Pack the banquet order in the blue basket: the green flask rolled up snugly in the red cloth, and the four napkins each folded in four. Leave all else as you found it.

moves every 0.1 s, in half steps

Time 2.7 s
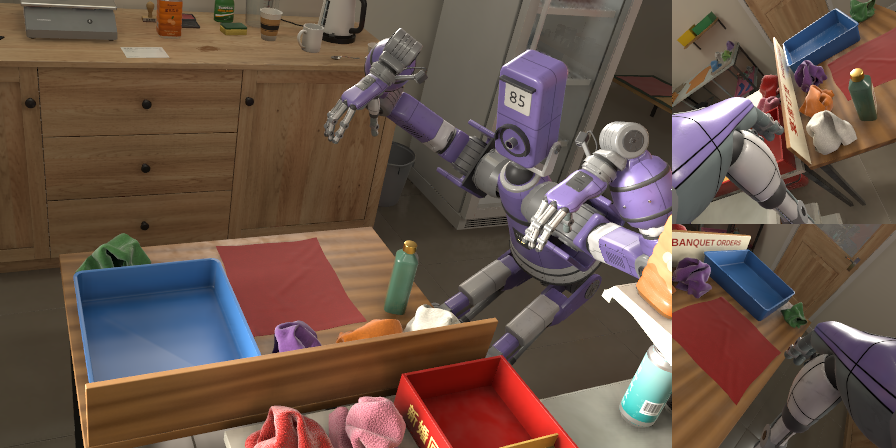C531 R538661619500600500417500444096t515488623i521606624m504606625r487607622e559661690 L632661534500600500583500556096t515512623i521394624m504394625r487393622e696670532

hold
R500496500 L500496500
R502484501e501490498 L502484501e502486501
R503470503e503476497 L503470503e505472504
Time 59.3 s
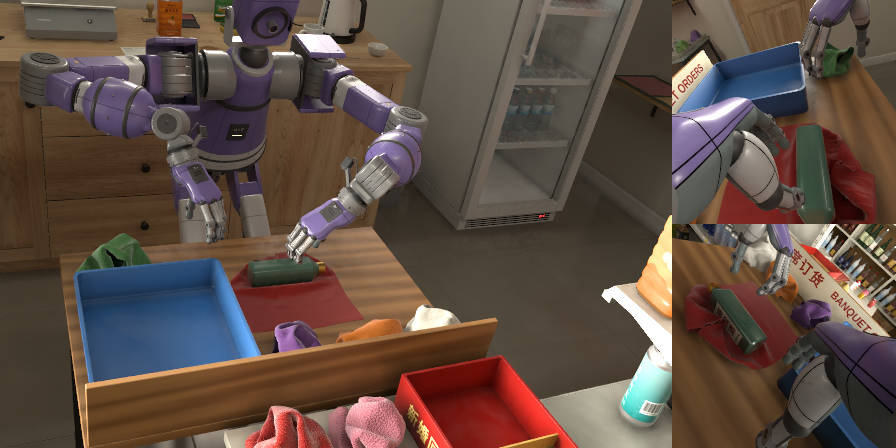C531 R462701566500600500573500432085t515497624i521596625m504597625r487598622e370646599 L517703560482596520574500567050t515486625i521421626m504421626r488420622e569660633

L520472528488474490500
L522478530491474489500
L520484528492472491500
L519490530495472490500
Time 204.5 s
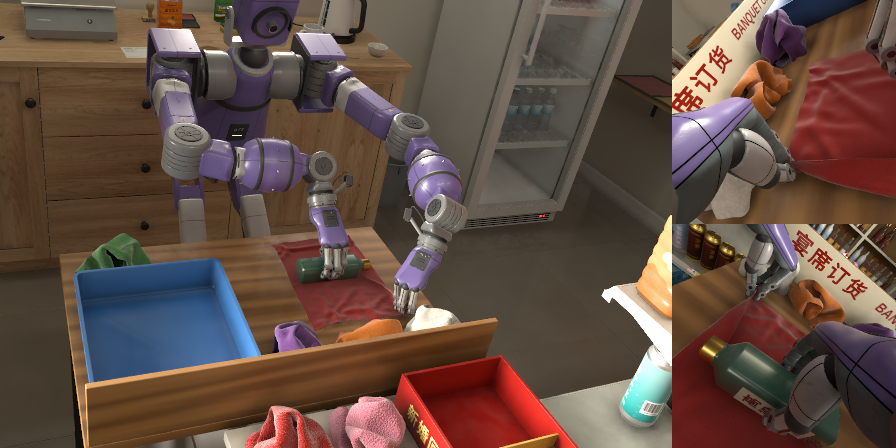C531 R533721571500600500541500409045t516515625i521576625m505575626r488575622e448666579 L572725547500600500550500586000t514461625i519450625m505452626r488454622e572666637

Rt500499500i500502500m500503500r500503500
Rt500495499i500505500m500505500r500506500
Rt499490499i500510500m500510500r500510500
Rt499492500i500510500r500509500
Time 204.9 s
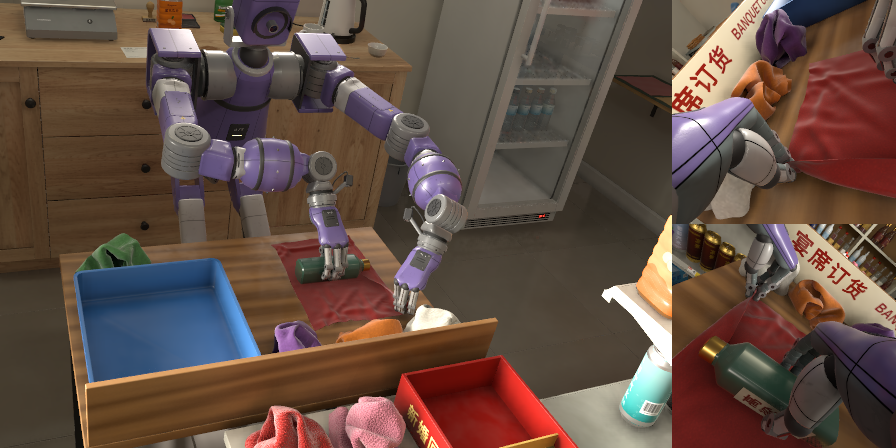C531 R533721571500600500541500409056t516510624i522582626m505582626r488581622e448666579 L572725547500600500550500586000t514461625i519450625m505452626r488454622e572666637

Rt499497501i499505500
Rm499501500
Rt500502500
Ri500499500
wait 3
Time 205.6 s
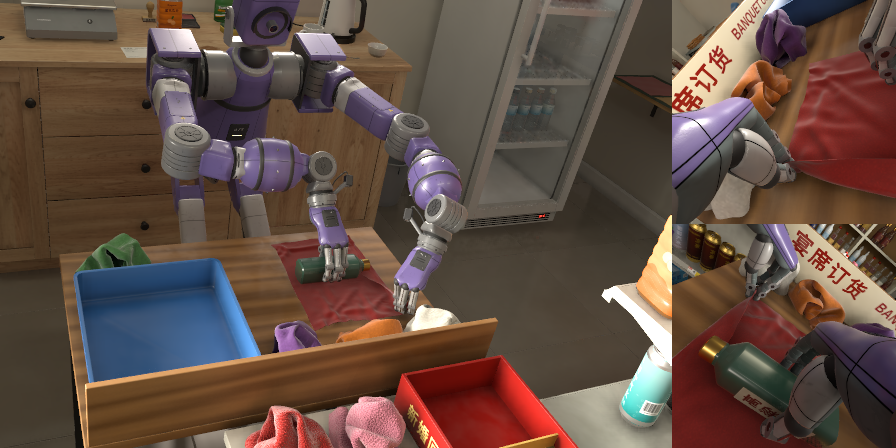C531 R533721571500600500541500409063t515508624i521586626m504586626r488587622e448666579 L572725547500600500550500586000t514461625i519450625m505452626r488454622e572666637

R498468499500496500500
R498440499500494500500
R500438497500490500500
R501460496500488500500
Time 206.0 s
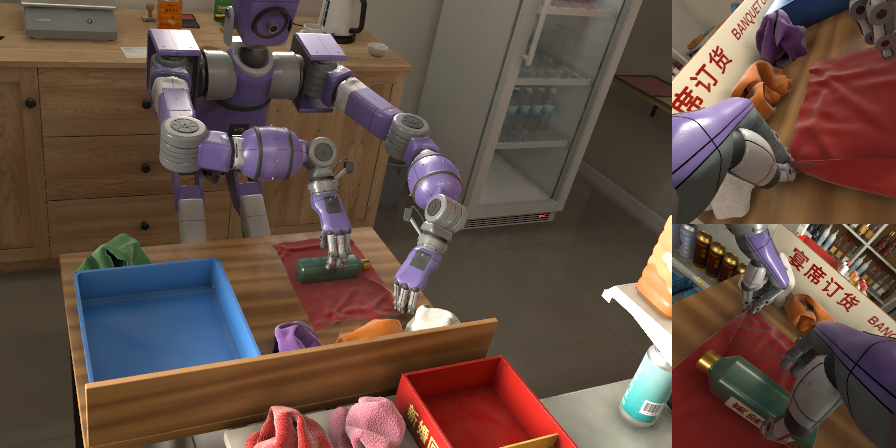C531 R533712570500600500545500411063t515508624i521586626m504586626r488587622e447662578 L572725547500600500550500586000t514461625i519450625m505452626r488454622e572666637

R501480487500480500500e484482494
R501494480500474500500
R498500469500470500500
R494500458500468500500
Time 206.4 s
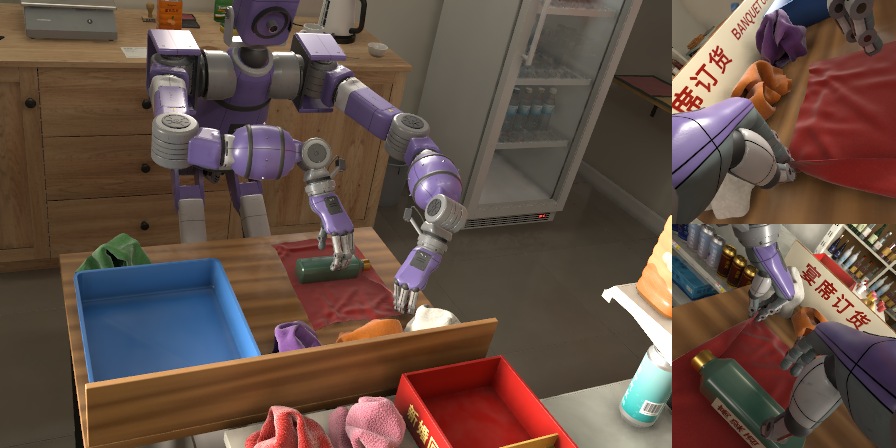C531 R533710565500600500561500421063t515508624i521586626m504586626r488587622e443660577 L572725547500600500550500586000t514461625i519450625m505452626r488454622e572666637

R493500447500468500500
R493500438500470500500
R492500427500468500500
R491500428500470500500
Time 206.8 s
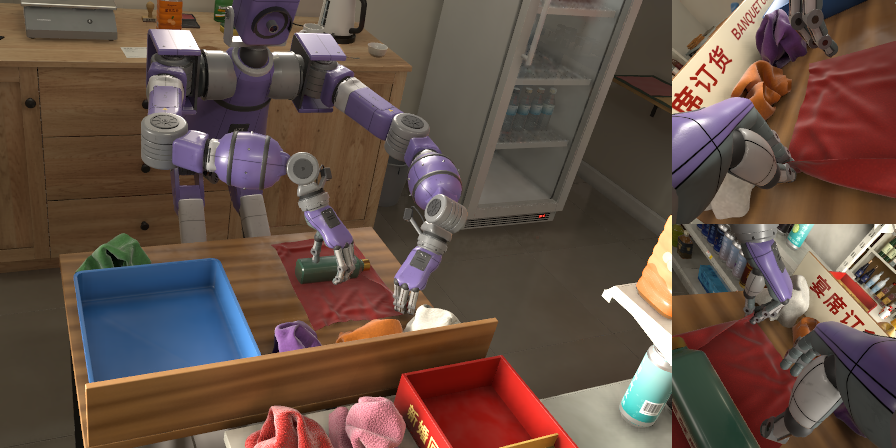C531 R531710552500600500577500437063t515508624i521586626m504586626r488587622e437660576 L572725547500600500550500586000t514461625i519450625m505452626r488454622e572666637

R494500452498482499500e493498499
R497500482e496496499
R500500500500498500500
hold
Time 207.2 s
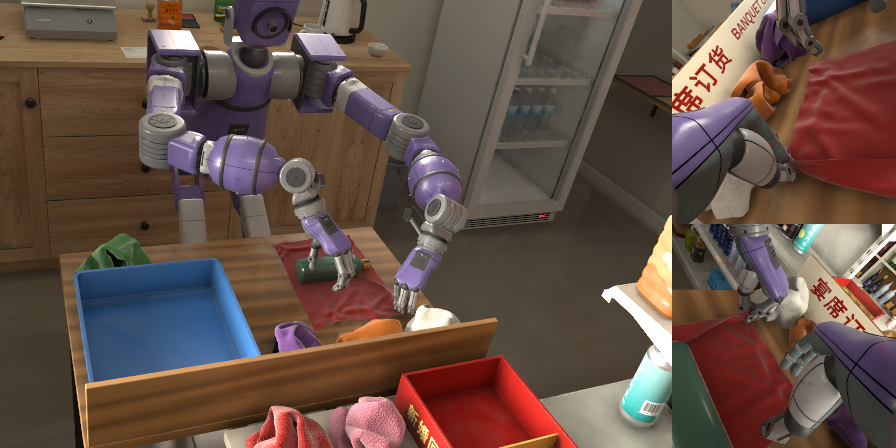C531 R531710548500600500581500441063t515508624i521586626m504586626r488587622e436660576 L572725547500600500550500586000t514461625i519450625m505452626r488454622e572666637

hold
hold
R500506482500494500500t500502500i500498500m500497500r500498499
R500512463500488500500t500508500i500492500m500491500r500492499
R501518456500486500500t500512500i500489500m500488500r500488500
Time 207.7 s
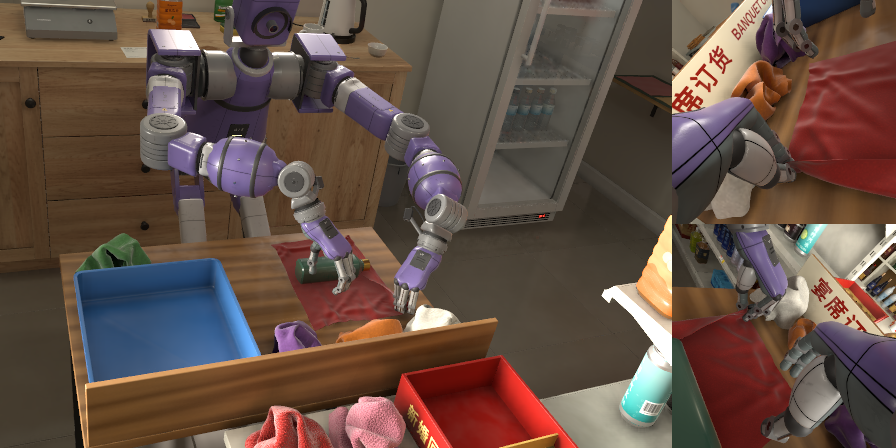C531 R531711544500600500583500445057t515510624i521583626m504583626r488584621e437661576 L572725547500600500550500586000t514461625i519450625m505452626r488454622e572666637

R503518460500486500500t500511500i500489500m500493500r500489500
R502518464500484500500t500503500i500495500m500494500r500495500
R499516470498484499500t500503500i500497500r500498500
R498520475498486499500t500503499i500497499m500498499r500499500
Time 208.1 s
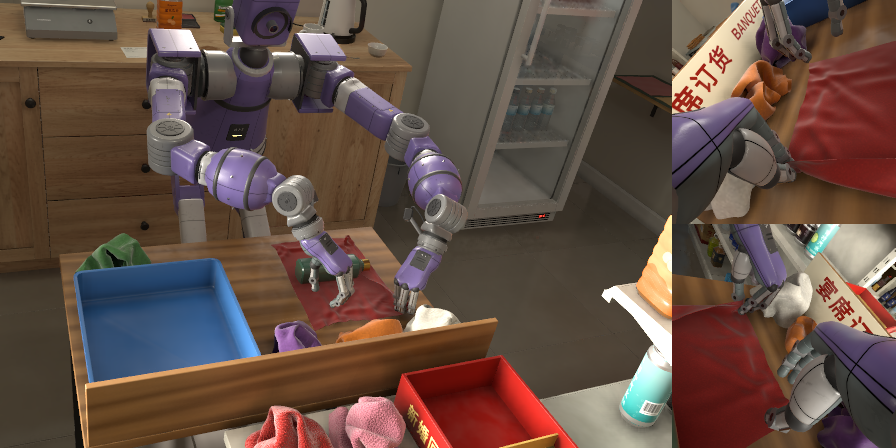C531 R531715537500600500589500454039t515519625i521573626m504573626r488574621e441664577 L572725547500600500550500586000t514461625i519450625m505452626r488454622e572666637

R499520480500486500500t501513497i500491498m500496498
R499520486500490500500t500502500i500499500m500499500
R499520489500494500500t500497501i500503501m500501501
R500522494
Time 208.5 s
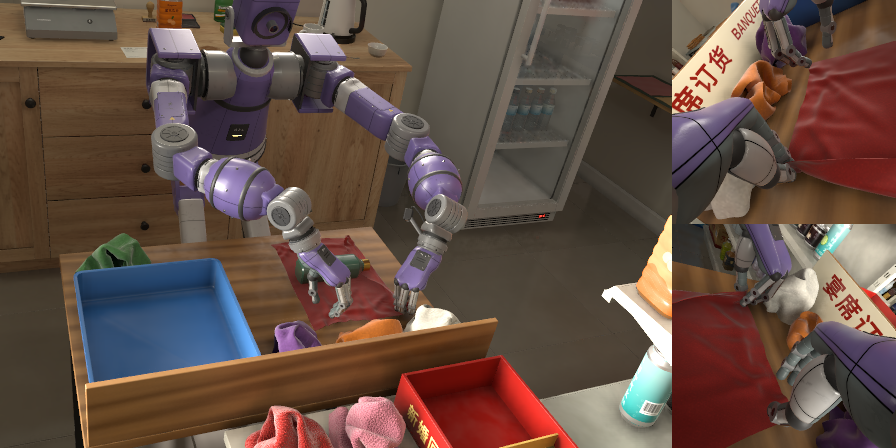C531 R531719534500600500592500461031t515524624i521570625m504571625r488573621e443667578 L572725547500600500550500586000t514461625i519450625m505452626r488454622e572666637

R500522494
R498522496
R500522497
R500514497
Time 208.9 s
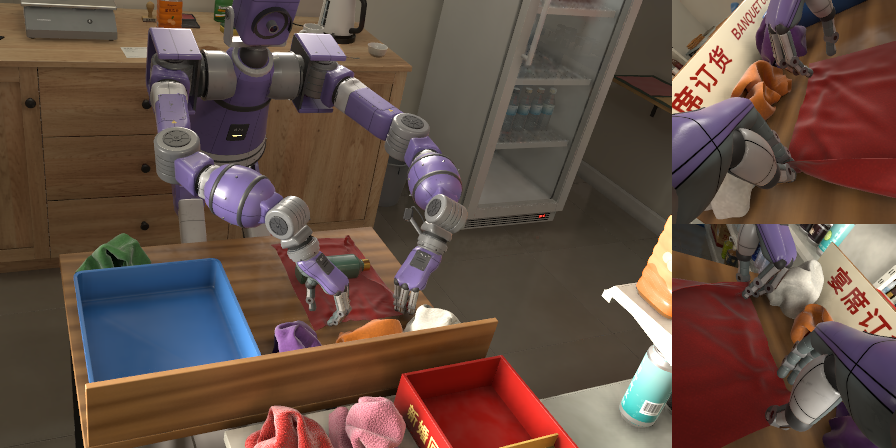C531 R531724533500600500592500461036t515521624i521572626m504572626r488573621e444669579 L572725547500600500550500586000t514461625i519450625m505452626r488454622e572666637

hold
R500500500
hold
hold
R499504502
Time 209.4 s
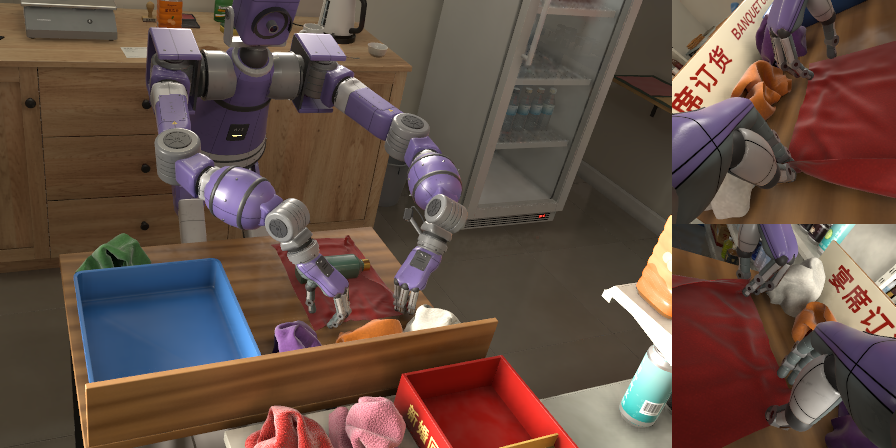C531 R531724533500600500592500461036t515521624i521572626m504572626r488573621e445670579 L572725547500600500550500586000t514461625i519450625m505452626r488454622e572666637

R497508500
R496512502
R496510502
R499506502
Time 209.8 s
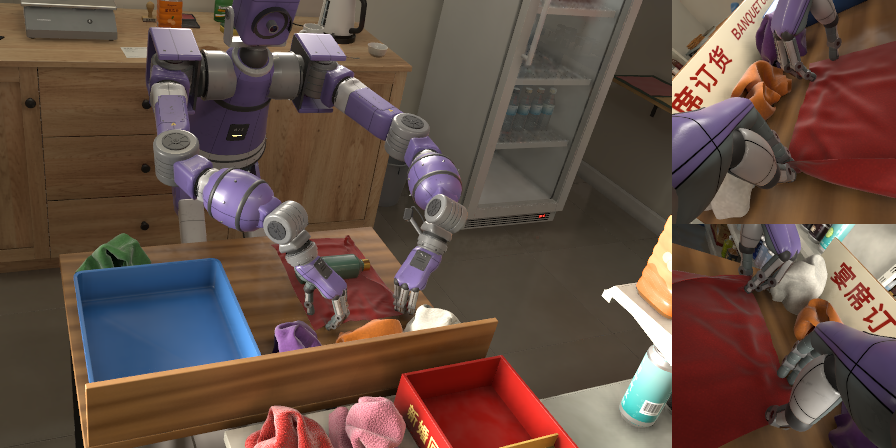C531 R530726533500600500592500461036t515521624i521573626m504572626r488573621e444671579 L572725547500600500550500586000t514461625i519450625m505452626r488454622e572666637

hold
hold
Rt500505500i500494500m500494500r500495500
hold
R500506503t500505500i500494500m500494500r500495500
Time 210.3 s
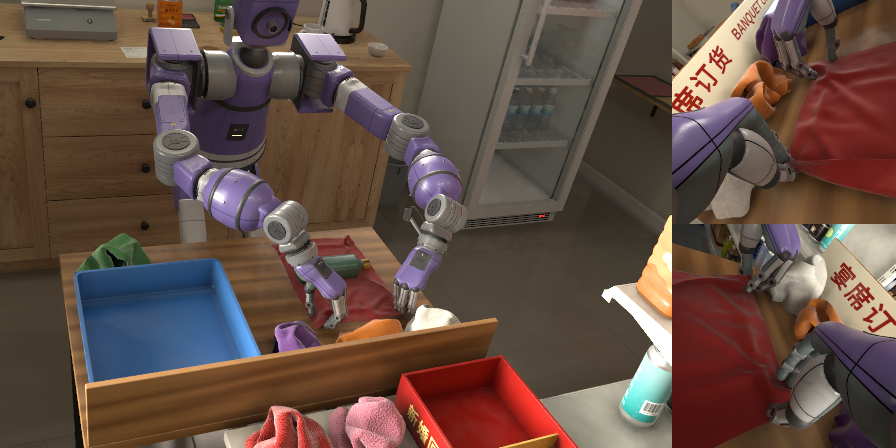C531 R530726533500600500592500461027t515525624i521568626m504567626r488569621e444671579 L572725547500600500550500586000t514461625i519450625m505452626r488454622e572666637

Rt500505500i500494500m500494500r500495500
Ri500494500m500494500r500495500
Rt500505500i500494500m500494500r500495500
Rt500505500i500494500m500494500r500495500
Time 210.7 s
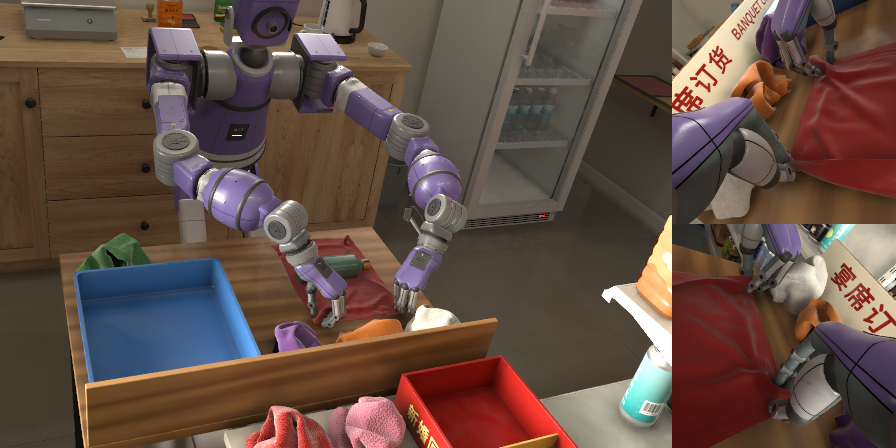C531 R530726533500600500592500461018t515529625i521562626m504561626r488563622e444671579 L572725547500600500550500586000t514461625i519450625m505452626r488454622e572666637

Rt500505500i500494500m500494500r500495500
R498506499t500505500i500493500m500494500r500495500
Rt500505499i500493499m500494499r500495500
Rt500506500i500492499m500493499r500495500
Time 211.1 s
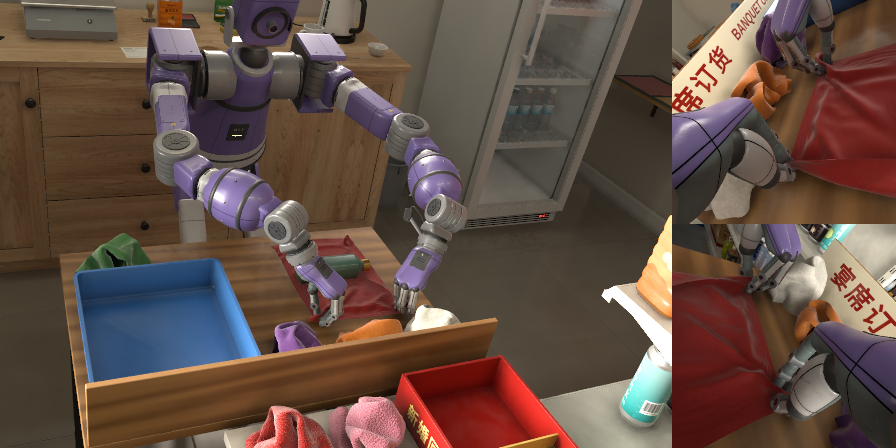C531 R530726533501600500592499461003t515535624i521555626m504552625r488556622e444671579 L572725547500600500550500586000t514460625i519450625m505452626r488454622e572666637

Rt500505500i500492499m500494500r500495500
Rt500504500i500493498m500495500r500495500
Rt500506500i500494498r500495500
Rt500505499r500495500
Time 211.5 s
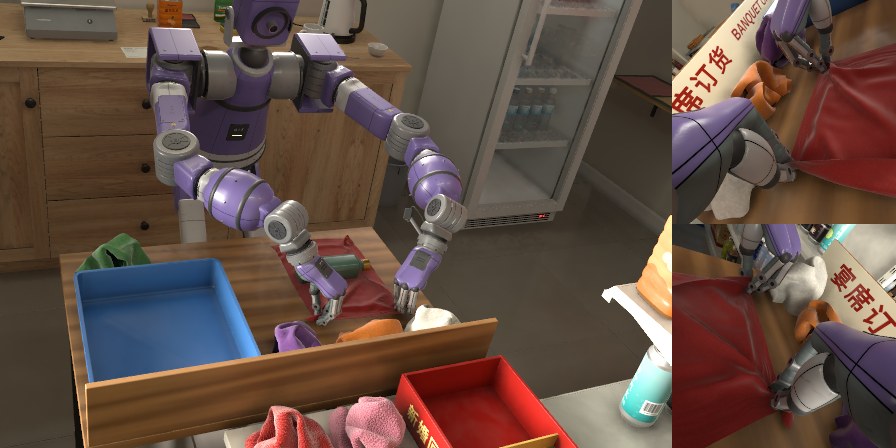C531 R530726533501600500592499461000t515536626i521549625m503549626r488550622e444671579 L572725547500600500550500586000t514460625i519450625m505452626r488454622e572666637

Rt501514496i499493498m501495498
Rt502520493i498489496m501493497
Rt502523492i498487495m501493496
Rt502522492m501493496
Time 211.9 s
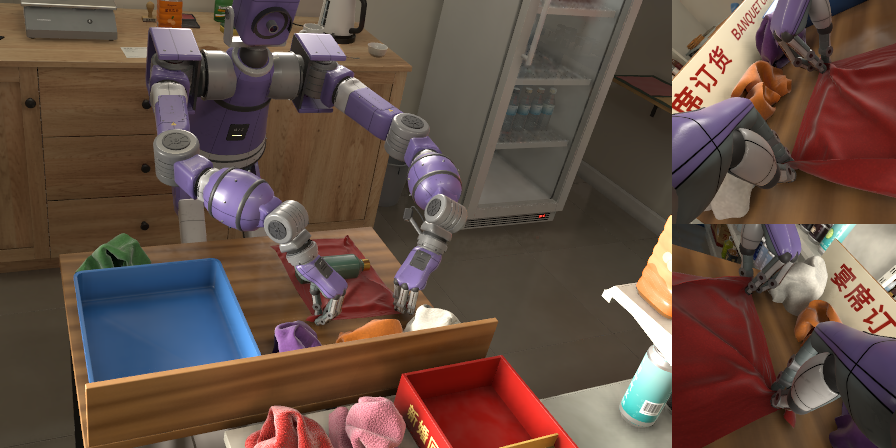C531 R530726533500600500592500461000t514537625i520550625m504548626r488547622e444671579 L572725547500600500550500586000t514460625i519450625m505452626r488454622e572666637

hold
R499506502
hold
hold
R499506502e501496498
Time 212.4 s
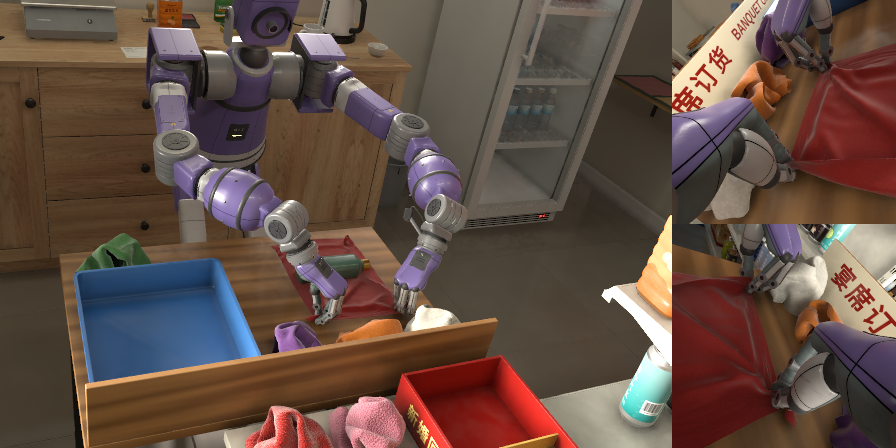C531 R530726533500600500592500461000t514537625i520549625m504548626r488547622e444671579 L572725547500600500550500586000t514460625i519450625m505452626r488454622e572666637

Re501496498
R500506503
hold
hold
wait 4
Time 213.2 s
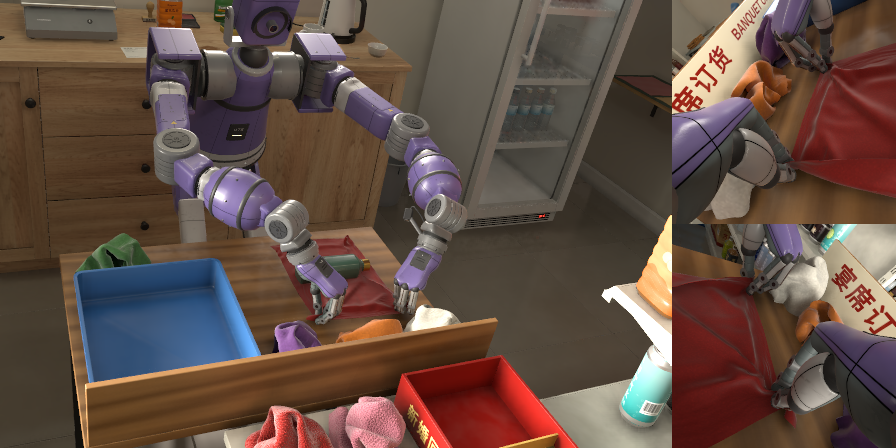C531 R531726534500600500592500461000t514537625i520549625m504548626r488547622e444670579 L572725547500600500550500586000t514460625i519450625m505452626r488454622e572666637

R496492505500500500500 L496490505497498500500
R493478508500500497500 L492478512496496502500
R492466512497500495500 L490472518496494502500
R491462513497500495500 L487472518496494502500
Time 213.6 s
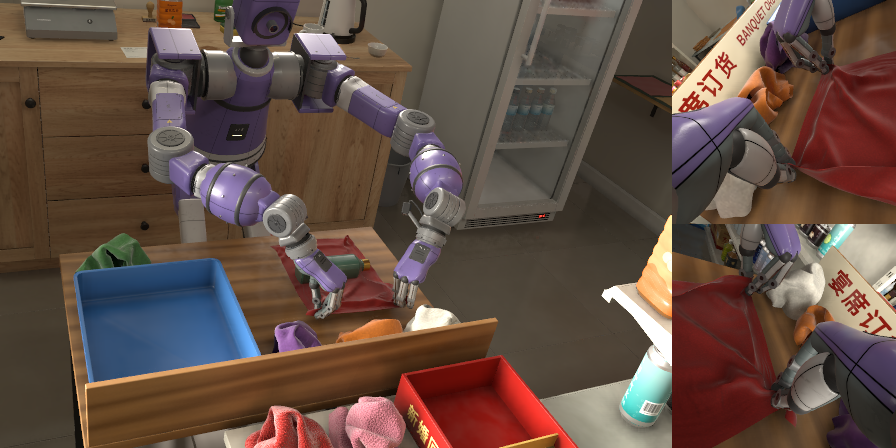C531 R530722535502600499592498461000t514537625i520549625m504548626r488547622e440669577 L571721549499600498548502588000t514460625i519450625m505452626r488454622e576664642

R491464513498500496500 L487470518495498503500
R491466516500500494500 L490468518e522480530
R491468519 L492470522497500503500e520478528
R489466522498500496500 L490468523497500503500
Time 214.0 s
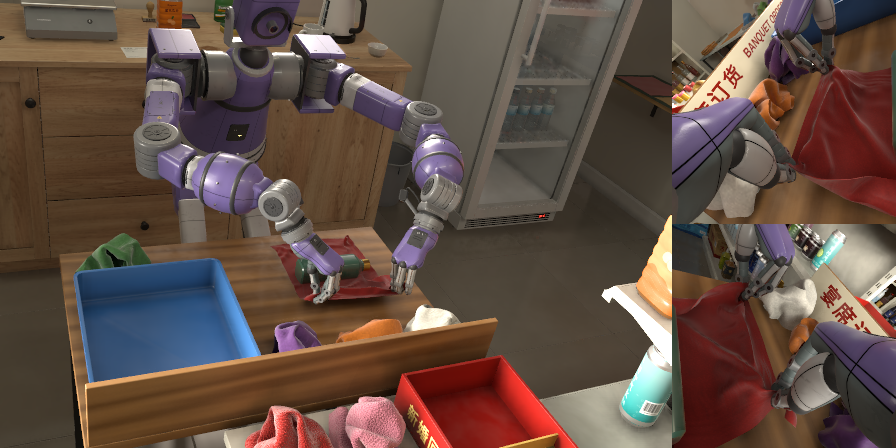C531 R528715538505600498592494461000t514537625i520549625m504548626r488547622e434666576 L569715552498600495547505588000t514461625i519450625m505452626r488454622e581660648

R489468522498500496500 L490468523495500503500
R486474522498500496500 L490470523
R487474524498500496500e471484496 L490474523497500503500
R486476525498500496500 L489476525497500503500
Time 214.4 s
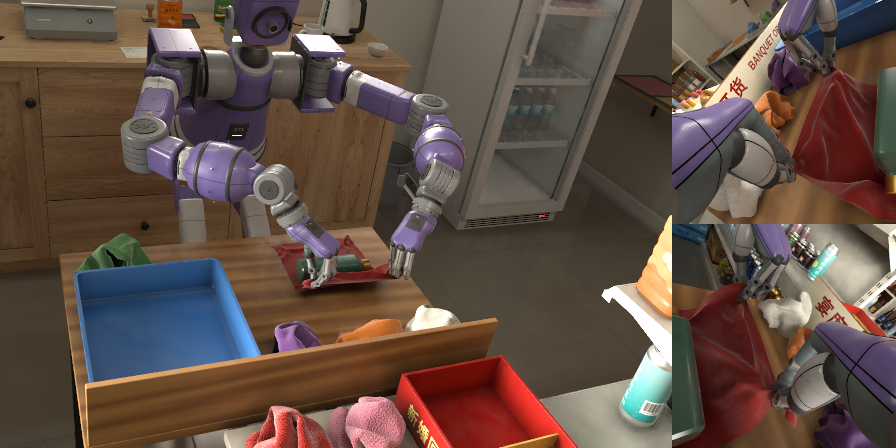C531 R525709543508600496592491461000t514537625i520549625m504548626r488547622e427663575 L566709557496600492547509588000t514461625i519450625m505452626r488454622e585657654

R486480528500500494500 L489480528495500503500
R485484529500500494500 L489480528493500505500
R484484528498500493500 L489484531493500505500
R484486531497500495500 L488486532495500503500
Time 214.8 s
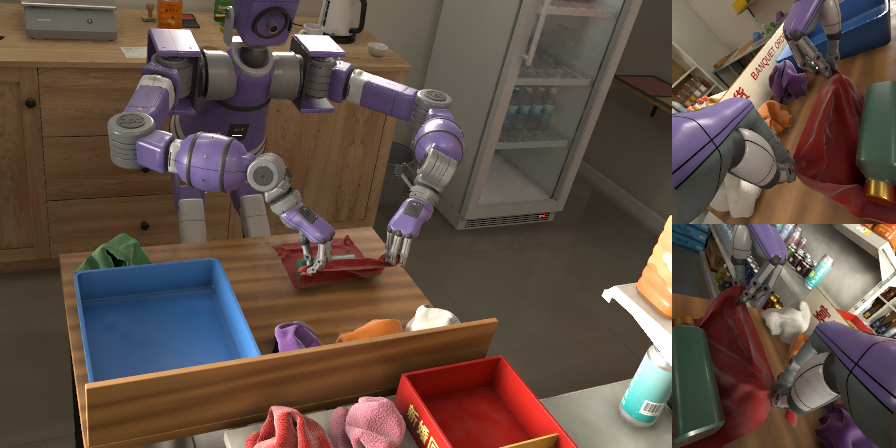C531 R523705548512599495591487461000t514537625i520549625m504548626r488547622e421662575 L564705562494599488546513588000t514461625i519450625m505452626r488454622e588657662

R484488534498500493500 L487488534495500503500
R484488534498500493500 L487488536493500505500e513492540
R483490535498500493500 L487492536493500505500
R484492534497500495500 L487492536495500503500
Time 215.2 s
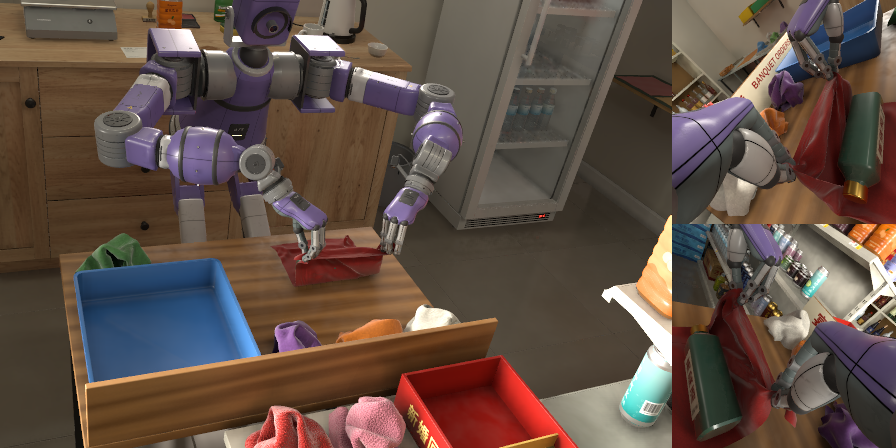C531 R519702556518598493590481461000t514537625i520549625m504548626r488547622e414663576 L561702570491598483546519587000t514461625i519450625m505452626r488454622e591655671

R489496522 L490496523
L498498509499500502500
R500502500
hold
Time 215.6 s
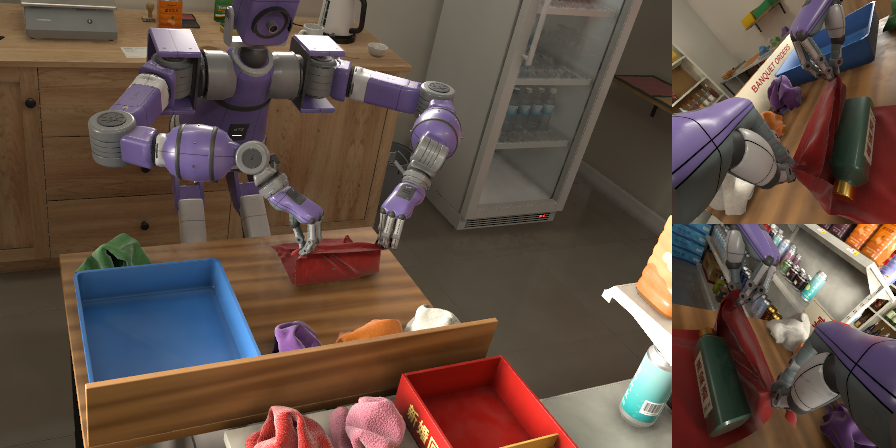C531 R518702559519598492590479461000t514537625i520549625m504548626r488547622e412663577 L560702573490598482546521586000t514461625i519450625m505452626r488454622e592656674

hold
hold
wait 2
R494502513500500497500 L494504513497500500500
R486506525498500493500e476504506 L489506528496500502500
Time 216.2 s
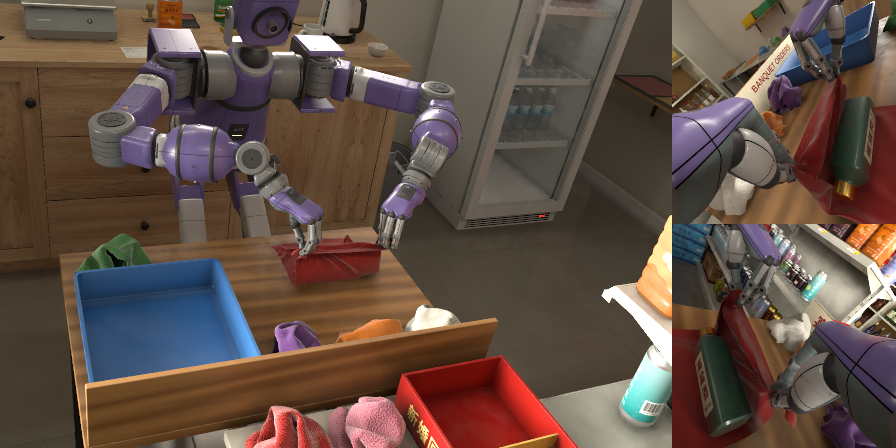C531 R518702559519598492590479462000t514537625i520549625m504548626r488547622e411664577 L560702573490598481546521586000t514461625i519450625m505452626r488454622e592656675

R481508531497500492500 L487510536495500503500
R482510530497500495500 L487510534493500505500
R484514528498500496500 L488514529495500503500
R485516527498500496500 L491514526495500503500
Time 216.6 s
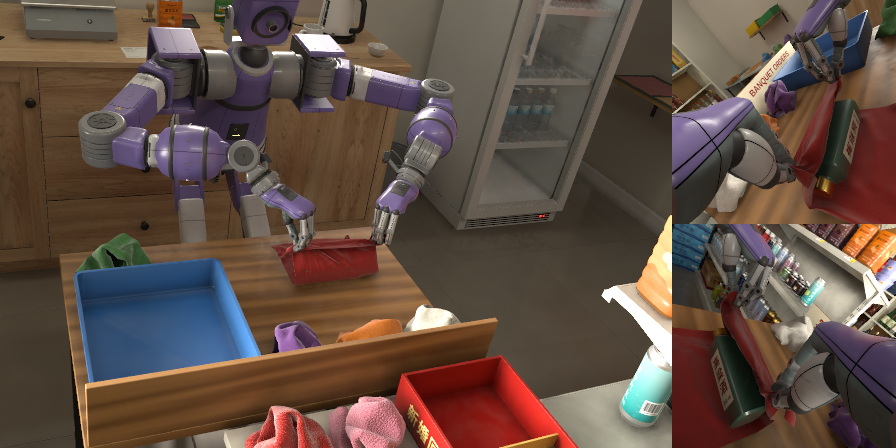C531 R514704565524597490589474462000t514537625i520549625m504548626r488547622e406666578 L557704580488597477545526585000t514461625i519450625m505452626r488454622e593657682

R485516527498500493500 L489516528495500503500
R486516525498500493500 L489516528495502503500
R487518524497500495500 L491520526496500502500
R486522522498500496500 L493522523496500502500
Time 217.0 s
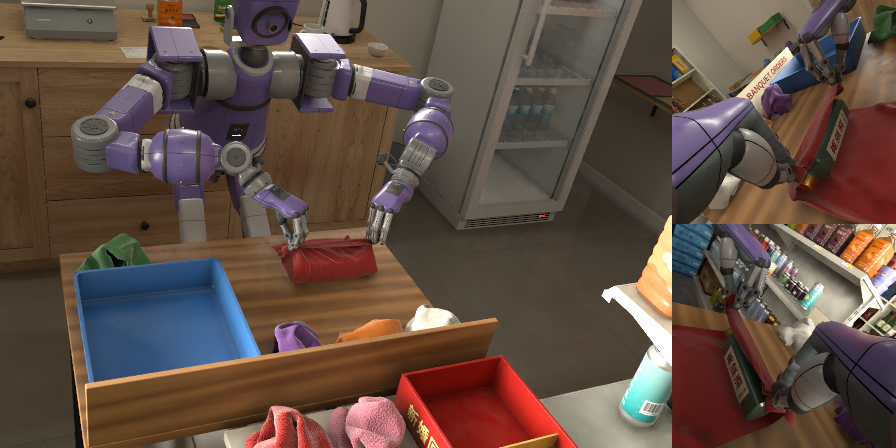C531 R512707571528595488588470462000t514537625i520549625m504548626r488547622e401670581 L555708585486595473545530584000t514461625i519450625m505452626r488454622e593658688

R487526524498500496500 L492526525496500502500
R489528519498500496500 L492526522495500503500
R490530515498500496500 L496530517
R491530511498500496500 L497532513497500503500
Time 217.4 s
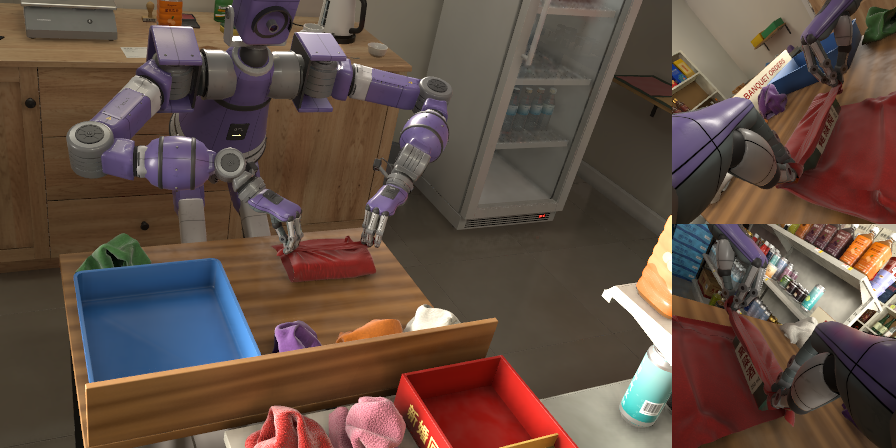C531 R510713575531594487587466463000t514537625i520549625m504548626r488547622e398676583 L553713590484594470544534583000t514461625i519450625m505452626r488454622e593660693

R492530509 L498530509496500502500
R493532508498500496500 L498532509496500502500
R495536503 L499534507496500502500
R494536500498500496500 L500534503
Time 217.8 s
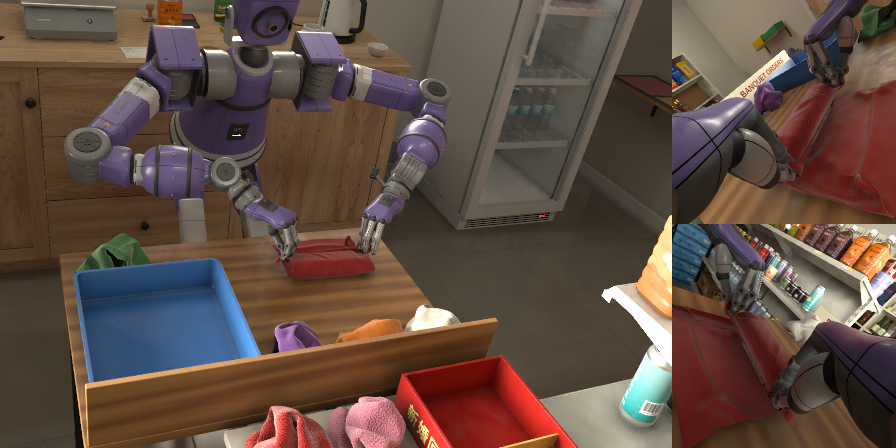C531 R509719576534593486586463463000t514537625i520549625m504548626r488547622e396681586 L553720591483593468544537582000t514461625i519450625m505452626r488454622e593662694

R496524499 L502522501499500502500
hold
R498508496500500503500
hold
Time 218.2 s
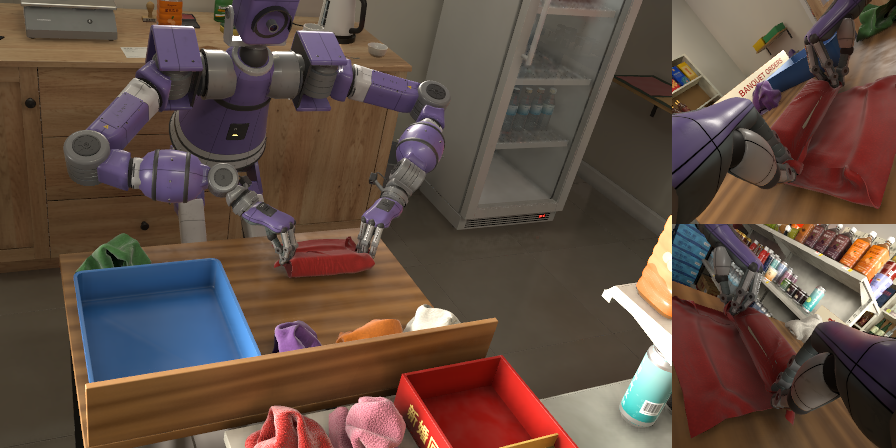C531 R508722577535592485585462464000t514537625i520549625m504548626r488547622e395683587 L552722592482593467543538582000t514461625i519450625m505452626r488454622e593663694

hold
R494506500e496496499
R489504504t502514495i500495498m500499498r499505500e492494501
R485506505t501500498i501508501m500511500r499514501e486496504
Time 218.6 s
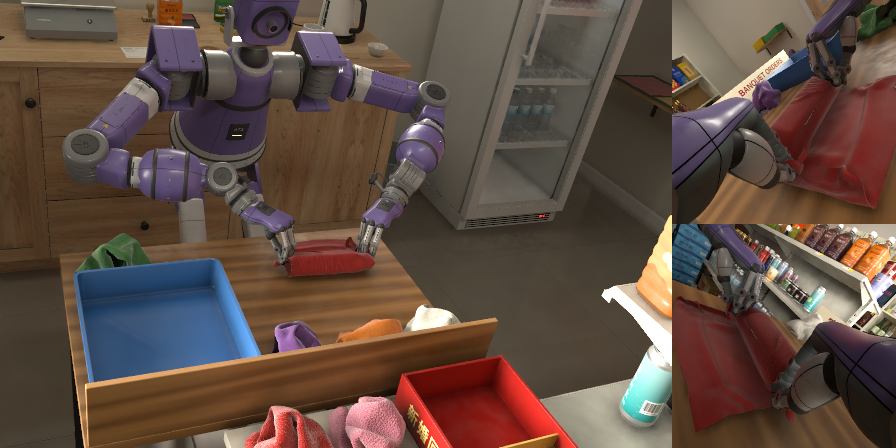C531 R507722578535593485585462464000t514537625i521550625m504550626r487550622e395682587 L552722592482593467543538582000t514461625i519450625m505452626r488454622e593664694

R483506504t501490499i500515501m500517499r500517500e488498505
Rt501488499i500518500m500517499r501512500e492498503
Ri500516499r501508499
Rt500496500i500506499
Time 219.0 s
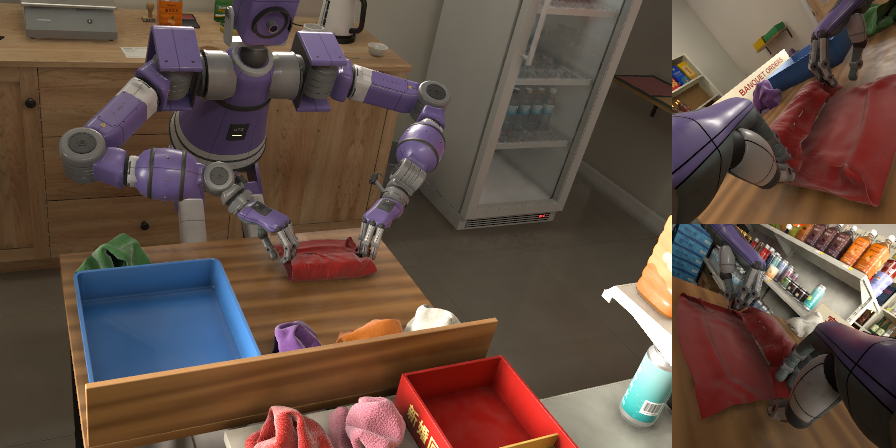C531 R505722578534593485585463464027t515526624i521569626m504568625r488566621e393682588 L553722592482593467543537582000t514461625i519450625m505452626r488454622e593663694

Rm500501500
Rm500500501
hold
Rm500499501
hold
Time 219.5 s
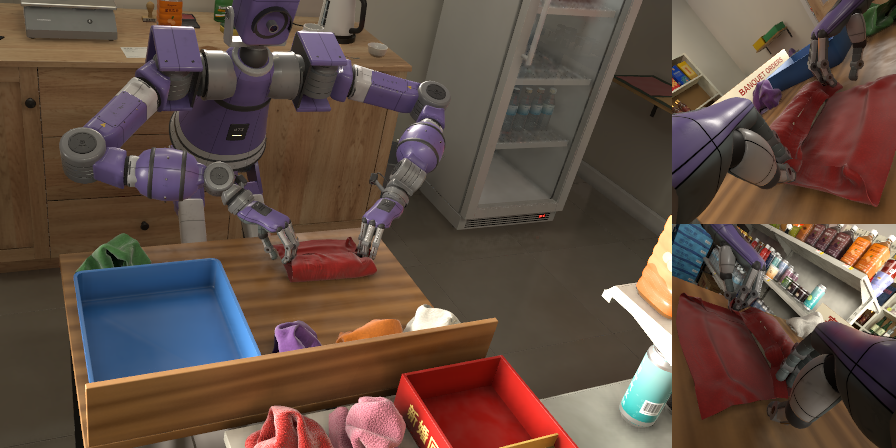C531 R505722578534593485585463464026t515526624i521568625m504568626r488567621e393682588 L553722592482593467543537582000t514461625i519450625m505452626r488454622e593663694

R500496500500502500500
R494476500503510505500
R490454502506518511500
R492444501508524515500
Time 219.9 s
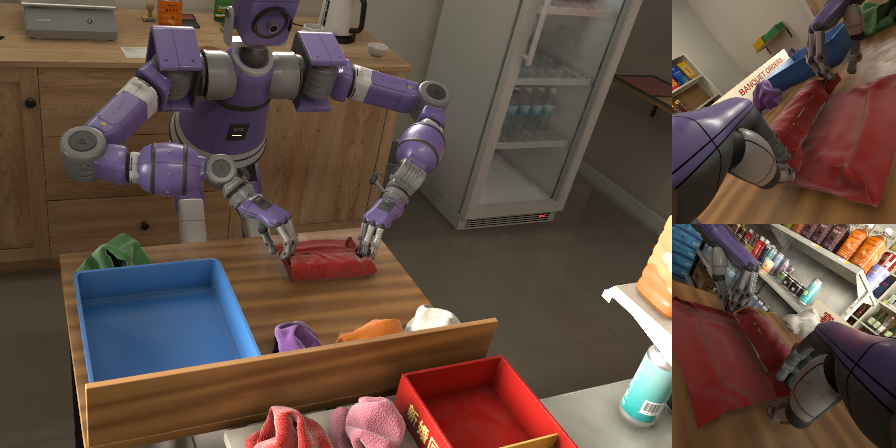C531 R504718578530594485584466457026t515526624i521568625m504567626r488567621e394680586 L553722592482593467543537582000t514461625i519450625m505452626r488454622e593663694

R496452502508526515500m500500499
R500460500509526514500
R503470500511526512500e544478477
R507472498511528512500
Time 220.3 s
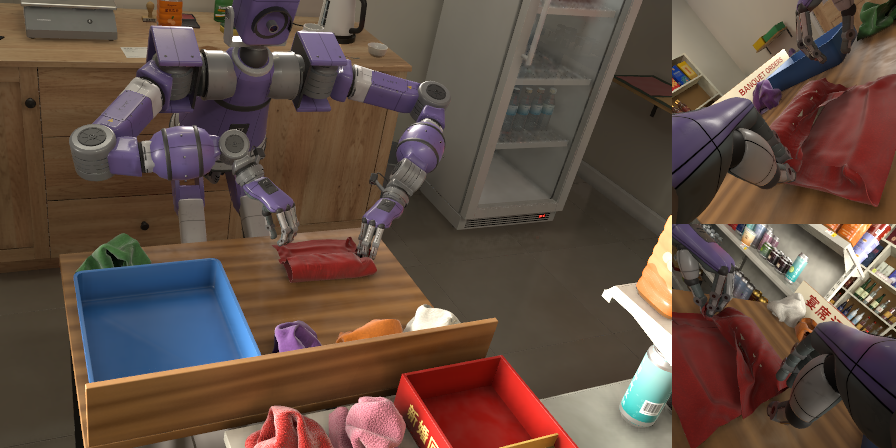C531 R503709578518597487577478441026t515526624i521568625m504567625r488567621e401675582 L553722592482593467543537582000t514461625i519450625m505452626r488454622e593663694

R508474499509528511500
R511478499509526511500
R515482497509528511500
R518488497509528511500
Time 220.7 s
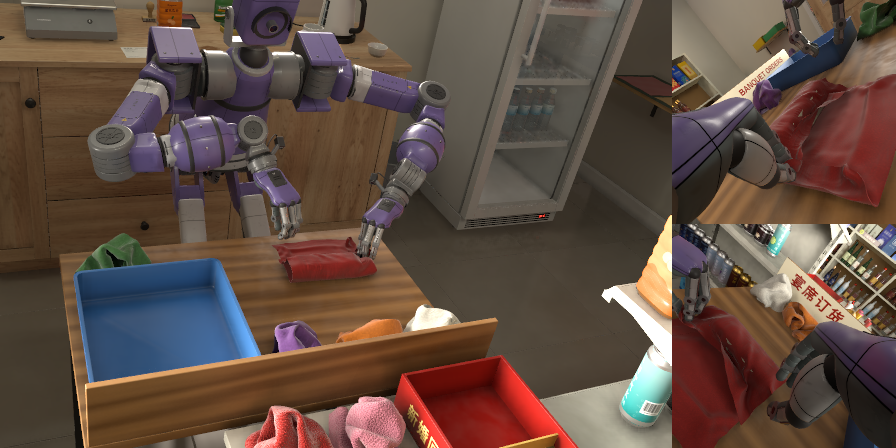C531 R505705578509599492565488425026t515526624i521568625m504567625r488567621e413672578 L553722592482593467543537582000t514461625i519450625m505452626r488454622e593663694

R520492499509526511500
R514496499506516508500
hold
hold
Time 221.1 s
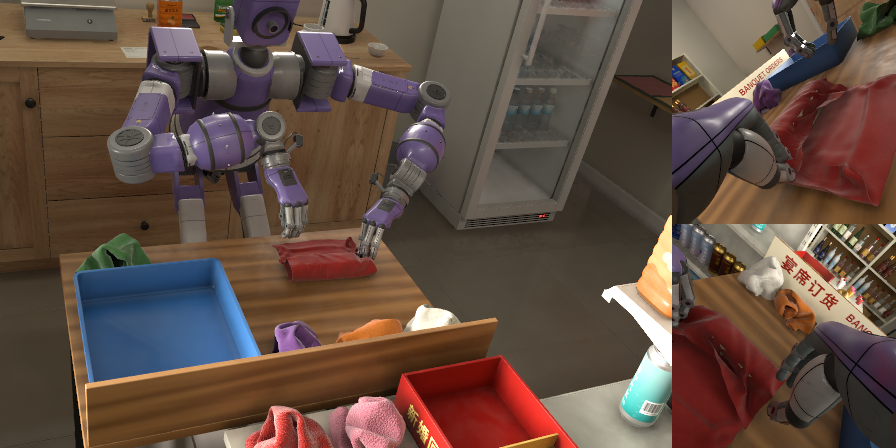C531 R508704578502600496556495417026t515526624i521568625m504567625r488567621e422671577 L553722592482593467543537582000t514461625i519450625m505452626r488454622e593663694

hold
L503500505t503483493i501509496m500504497r500498500
L506500511t502495497i502499499m499495499r500491500
L507500514t501508499i501488500m499489499r499479502
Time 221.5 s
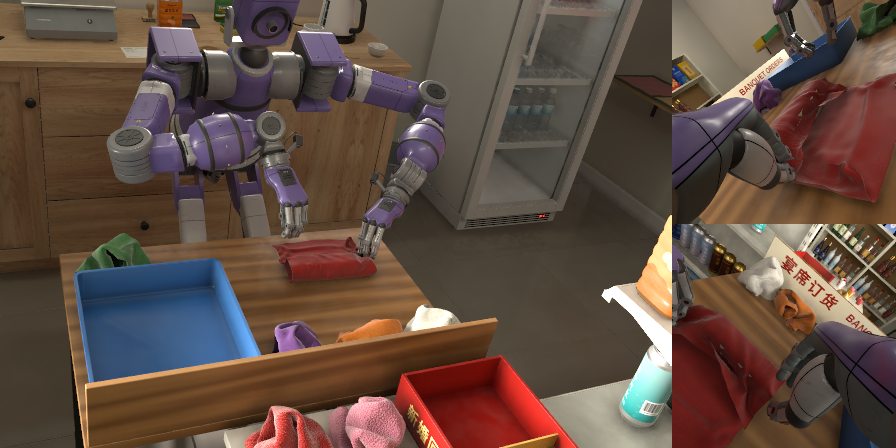C531 R508704578502600496556495417026t515526624i521568625m504567625r488567621e422671577 L554722593482593467543537582000t515460624i521449625m505451625r488451621e593663695

L505500512t500514500i500486500m500483500r500485500
Lt500515501i500484500m500485500
L503500503t500508500i500492500r500495499
L500500500t500502500m500497500r500496500
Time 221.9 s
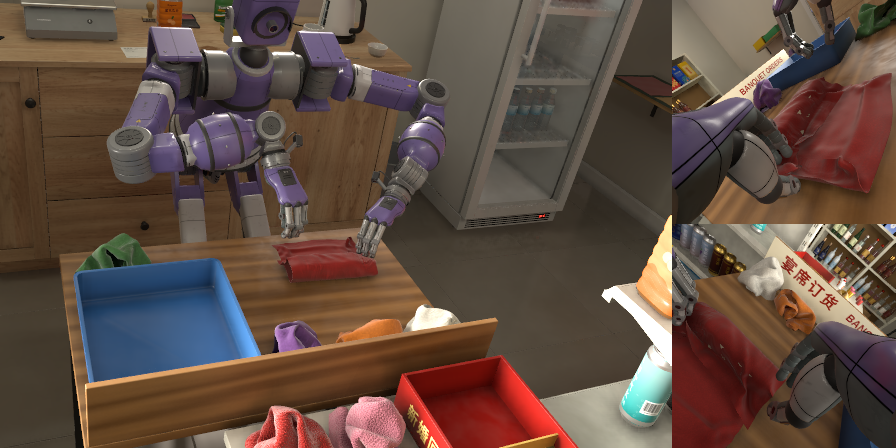C531 R508704578503600496556495417026t515526624i521568625m504567625r488567621e422671577 L554722594482593467543537582026t515474624i521432625m504433625r487435622e593663696

hold
hold
hold
R513500498500504500500t500494500i500506500m500506500r500506500 L502494501
R524500497503508500500t500489500i500511500m500512500r500512500 L500488503
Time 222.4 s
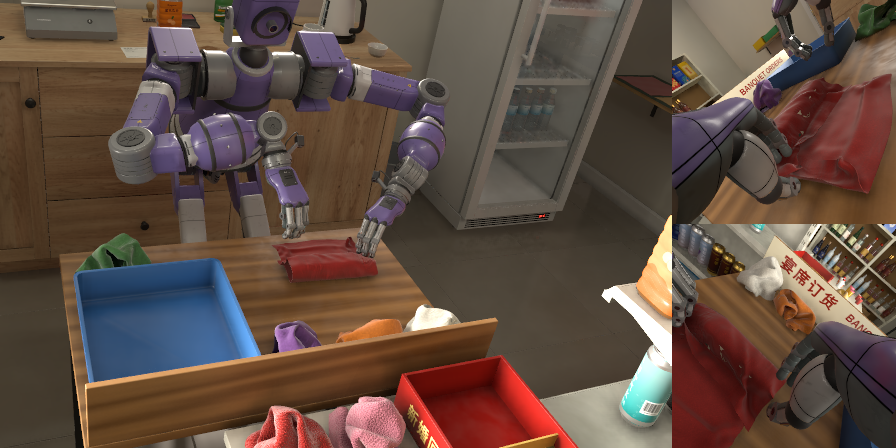C531 R509704578503600496555495416032t515523624i521571626m504570625r488571621e422671577 L554722594482593467543537582026t515474624i521432625m504433625r487432622e593663697

R530500496504510501500t500484500i500516500m500516500r500514501 L502484504
R528500495503510503500t500483500i500517500m500517500r500516500e538492499 L503484505
R530500496502510501500t500482500i500517500m500517500r500518500e540490500 L506484505
R530500496502510501500t500484500i500515500m500515500r500516500 L506482508
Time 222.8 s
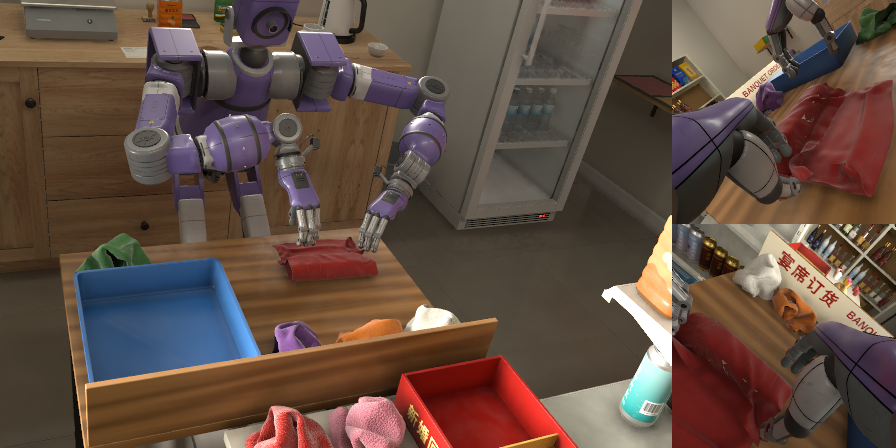C531 R515704577501600498548498413076t515502625i521593626m504592625r488593622e430670577 L555718595482593467543537582026t515474624i521432625m504433625r487432622e593662699

R530500496502510501500r500510500 L506482508
R528500495504510501500 L506482508
R528500498503510500500 L509482508503500497500
R528502498502510501500 L514482512507498495500
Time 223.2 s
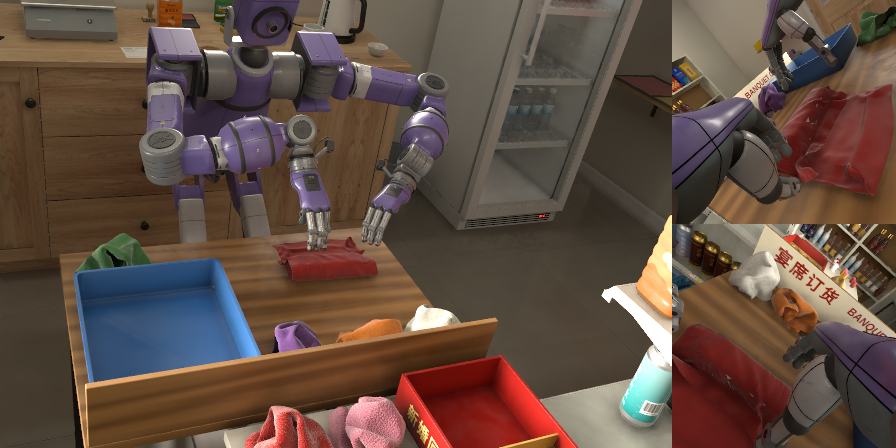C531 R521704576500600500542500409090t515494624i521599626m504599625r488599622e438670577 L557715597484593468544536582026t515474624i521432625m504433625r487432622e592660701

R533506499500508500500 L521478516510494495500
R535510499500508500500 L528478519512492495500
R534514500500506500500 L534476522514494493500
R533516499500506500500 L534478522514494493500
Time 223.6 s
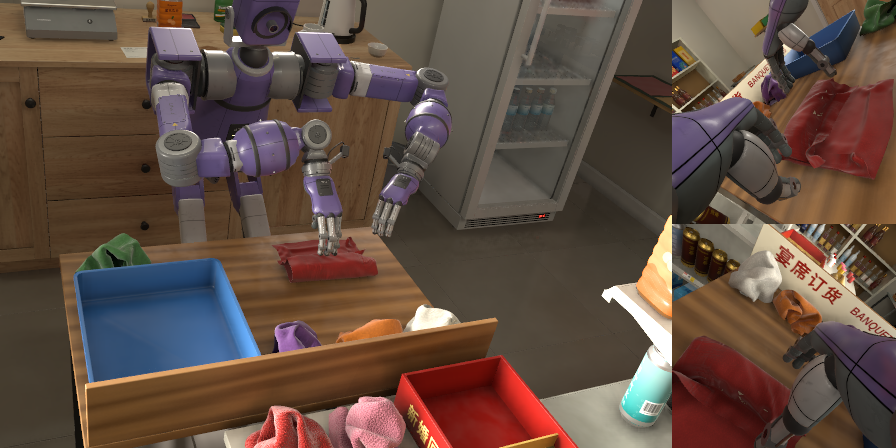C531 R528706576500600501537501407090t515494624i521599626m504599625r488599622e446671579 L563710602489596476541527587026t515474624i521432625m504433625r487432622e592658705

R527518500498508499500 L531482519515494495500
R518520500498508499500 L522486514512494495500
R510520501 L512492508510496495500
R506520500500502500500 L505496504505498497500
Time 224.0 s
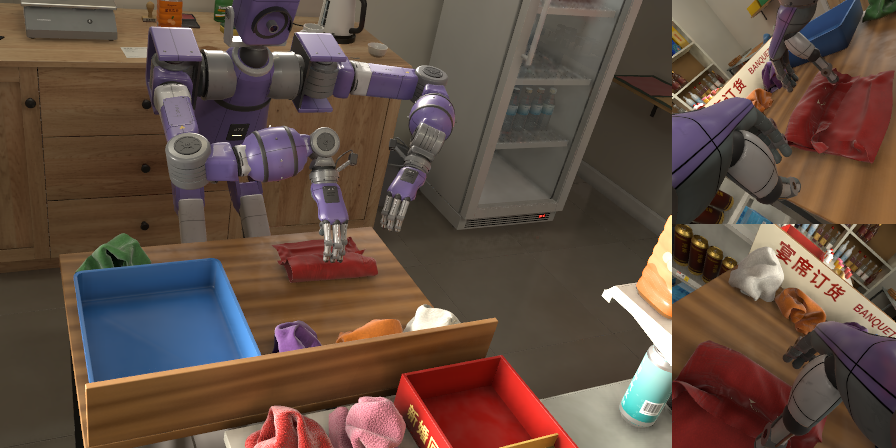C531 R532710576500600500533500406090t515494624i521599626m504599625r488599622e450673581 L567708605493598483539518590026t515474624i521432625m504433625r487432622e591656707

R500522500
R500526500
R499528502e494508500
R499530502
